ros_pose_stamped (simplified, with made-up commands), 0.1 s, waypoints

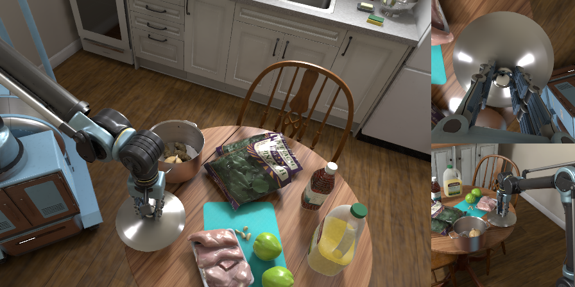R 777 432 113, 1 0 -100, -52 -85 0, 34. Camera 1212 343 888, -57 36 -74, 45 89 9
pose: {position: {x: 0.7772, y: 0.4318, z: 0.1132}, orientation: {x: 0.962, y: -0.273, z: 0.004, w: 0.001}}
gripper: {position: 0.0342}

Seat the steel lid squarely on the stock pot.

pose: {position: {x: 0.7681, y: 0.4364, z: 0.1816}, orientation: {x: 0.963, y: -0.268, z: 0.000, w: 0.000}}
gripper: {position: 0.0000}
